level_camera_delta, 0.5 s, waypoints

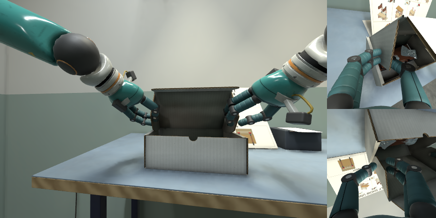R 193 25 345, -28 57 77, -96 -24 -18, 20, tips 0 -19 146, 12 18 146, -12 18 147. L -34 25 396, 52 54 66, 84 -21 -50, 0, tips 0 9 146, 12 -8 146, -12 -8 146. Base. Camera 152, 0 -1 100, 100 0 0

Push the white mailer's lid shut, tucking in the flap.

R549461465481511509545t500474500i500526500m500527500 L502503501499501501500t500482490i500510497m500512494 B500500500
